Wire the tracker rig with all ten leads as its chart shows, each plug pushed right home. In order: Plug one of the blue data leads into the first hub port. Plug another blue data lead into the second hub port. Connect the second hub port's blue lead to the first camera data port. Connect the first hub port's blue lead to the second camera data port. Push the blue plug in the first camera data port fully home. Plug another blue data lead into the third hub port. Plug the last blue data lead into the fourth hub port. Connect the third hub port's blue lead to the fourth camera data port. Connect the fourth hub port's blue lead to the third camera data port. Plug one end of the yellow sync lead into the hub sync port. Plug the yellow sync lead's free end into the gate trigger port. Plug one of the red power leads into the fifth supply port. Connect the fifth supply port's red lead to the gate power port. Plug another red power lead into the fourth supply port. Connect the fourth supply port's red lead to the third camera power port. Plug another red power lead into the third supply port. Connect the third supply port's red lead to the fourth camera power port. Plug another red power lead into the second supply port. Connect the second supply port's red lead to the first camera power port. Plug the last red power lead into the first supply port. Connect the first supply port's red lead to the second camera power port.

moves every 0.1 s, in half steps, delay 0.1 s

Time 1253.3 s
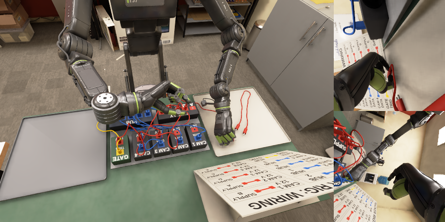C555 R519593321592531475533479592013t515527624i515567625m506543574r490541566l478539559e425582370 L575650318565560453559500581005t517471607i518444609m506457572r490460563l479461557e582595428

Lt501497498i501503497m500500497r500499498l500500498
Lt501496498i501505497r500500497
Lm500500497
Lt500495498i501506498m500500497r500500497l501500498
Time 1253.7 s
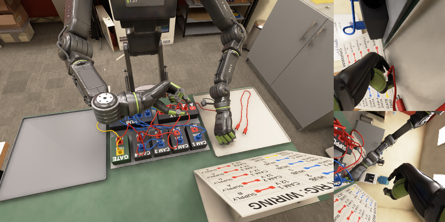C555 R519593321592531475533479592013t515527624i515567625m506543574r490541566l478539559e425582370 L575650318565560453559500581003t518469606i519444607m507457572r490459564l479460557e582595428

Li501507498m500500497r500500497l501499498
Lm500500497l501499498
Li501507497m500500497r500500497l500500498
hold
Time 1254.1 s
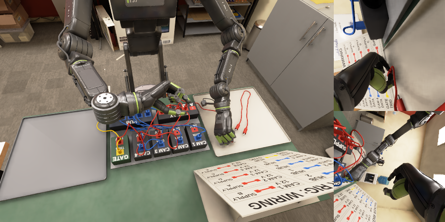C555 R519593321592531475533479592013t515527624i515567625m506543574r490541566l478539559e425582370 L575650318565560453559500581002t518468607i519444608m507457568r490460560l479460555e582595428

Lt499495496m500500497r500499497l500500498
hold
hold
Lm500499498r499499499l500499499
